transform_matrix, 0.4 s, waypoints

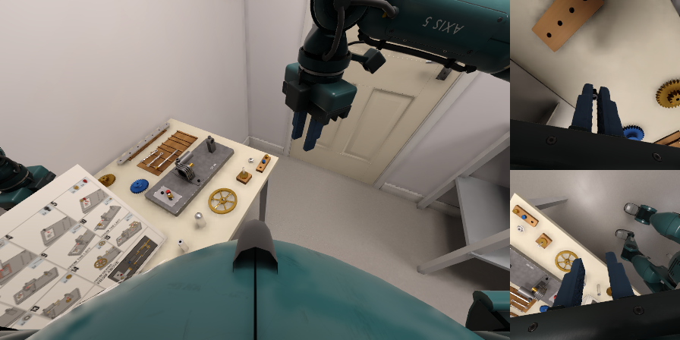R 395 -93 343, -1 0 -100, -88 -47 1, 28. L 384 565 93, 0 -7 -100, 100 10 -1, 8. Base. Head 0 50. Camera 106 0 592, 64 0 -77, 0 -100 0
right matrix: 0.470 -0.883 -0.009 0.395 -0.883 -0.470 0.005 -0.093 -0.008 0.006 -1.000 0.343; gripper: 0.028
left matrix: -0.097 0.995 0.002 0.384 0.993 0.097 -0.069 0.565 -0.068 -0.005 -0.998 0.093; gripper: 0.008
base: 0.000 0.000 0.000
head: 0.001 0.874

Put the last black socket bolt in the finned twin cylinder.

right matrix: 0.470 -0.883 -0.011 0.395 -0.883 -0.470 0.005 -0.093 -0.010 0.007 -1.000 0.343
left matrix: -0.196 0.980 0.008 0.473 0.978 0.196 -0.073 0.449 -0.073 -0.007 -0.997 0.103; gripper: 0.000
